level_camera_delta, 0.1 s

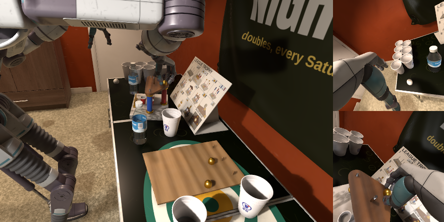R 12 447 1058, 1 100 1, 75 -2 67, 27, tips 22 34 153, 34 81 155, 9 82 154. L -417 340 1364, 1 100 2, -69 3 -72, 119, tips 21 14 152, 30 -130 154, 6 -130 154. Base. Camera 624, 2 52 86, 100 -5 0

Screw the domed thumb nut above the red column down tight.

R500500500500500500482t500511500i500494500m500489500 L500500500 B500500500
